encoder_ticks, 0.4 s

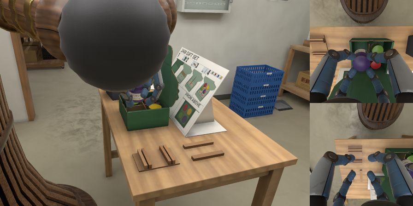R joints 67 85 -88 145 88 -96 34, 425 -244 219, 0 0 -100, 72 70 0, 58, tips 0 -39 179, 40 0 179, 0 39 179, -39 0 179. L joints 22 95 -99 123 89 -80 55, 479 -37 183, 0 0 -100, -70 71 0, 50, tips 0 35 177, 35 0 177, 0 -35 177, -34 0 177. Torso joints 330. Base. Camera 254 -880 505, 31 85 -42, 95 -32 4
2811,3010,1041,3698,3047,961,2429,58,0,-39,179,40,0,179,0,39,179,-39,0,179,2302,3129,923,3452,3062,1141,2676,50,0,35,177,35,0,177,0,-35,177,-34,0,177,330,0,0,2048

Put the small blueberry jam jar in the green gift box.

2810,3013,1048,3698,3055,959,2430,58,0,-39,178,40,0,179,0,39,178,-39,0,179,2295,3104,886,3443,3024,1153,2680,36,0,29,174,25,0,173,1,-25,173,-25,0,173,326,0,0,2048
